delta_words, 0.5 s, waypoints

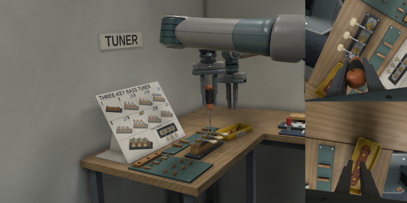R 366 348 1577, 0 100 0, 81 0 -58, 18. L 223 276 1375, 0 100 0, -100 0 -1, 33. Base. Camera 475, -1 19 98, 100 6 0

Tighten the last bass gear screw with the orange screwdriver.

R right 0 tipaway 0 L left 1 up 5 ccw 42 close 10 B500499500
